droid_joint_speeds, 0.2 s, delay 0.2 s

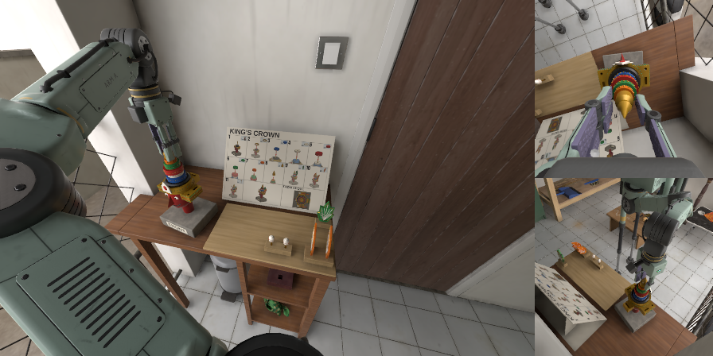R joints -71 119 85 63 -115 -107 -151, 697 336 294, 0 -1 -100, 44 90 0, 36. Torso joints 605. Camera 242 7 568, 79 7 -61, 8 -100 0

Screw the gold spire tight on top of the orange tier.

[0.00, 0.00, 0.00, 0.01, 0.00, 0.00, -0.01, 0.89, 0.000]
